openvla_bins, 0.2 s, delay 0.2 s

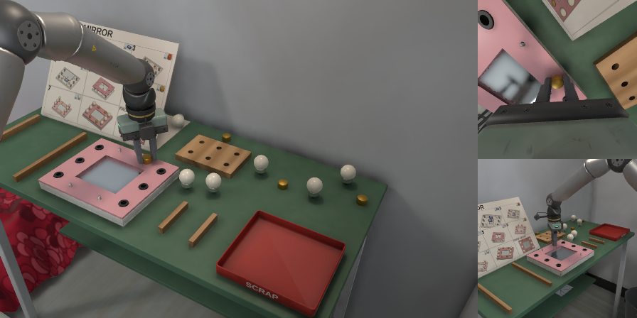R -235 -6 1125, -3 81 58, 90 -23 37, 24. Base. Camera 702, 3 -81 -58

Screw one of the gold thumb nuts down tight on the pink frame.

127 128 128 125 202 181 28 128 128 128
